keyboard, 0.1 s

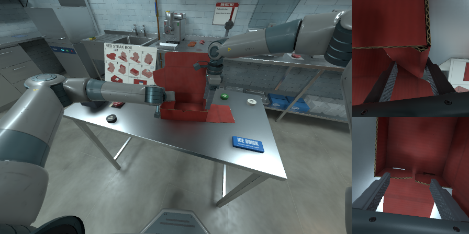R 172 400 523, -1 100 -2, 8 2 100, 84. L -51 422 589, 13 60 78, -99 12 8, 56. Base. Head 4 45. Camera 486, 0 70 71, 100 0 0

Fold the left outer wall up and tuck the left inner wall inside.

L> f2 j1 x1
